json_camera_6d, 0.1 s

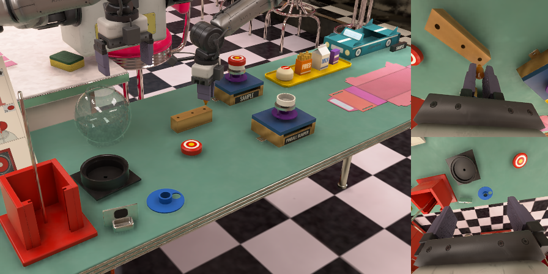R -176 -163 1083, -2 85 52, 81 -29 51, 94. L 1 -126 1433, -2 85 52, 39 -47 79, 16. Camera 731, 2 -85 -52
{"right": {"position": [-0.176, -0.163, 1.083], "rotation": [-0.586, -0.431, 0.686, 0.810, -0.295, 0.507], "gripper": 0.094}, "left": {"position": [0.001, -0.126, 1.433], "rotation": [-0.921, -0.217, 0.324, 0.389, -0.474, 0.790], "gripper": 0.016}}

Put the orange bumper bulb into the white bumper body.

{"right": {"position": [-0.176, -0.164, 1.083], "rotation": [-0.586, -0.431, 0.686, 0.810, -0.295, 0.507], "gripper": 0.094}, "left": {"position": [0.047, -0.142, 1.411], "rotation": [-0.950, -0.177, 0.258, 0.312, -0.491, 0.813], "gripper": 0.013}}
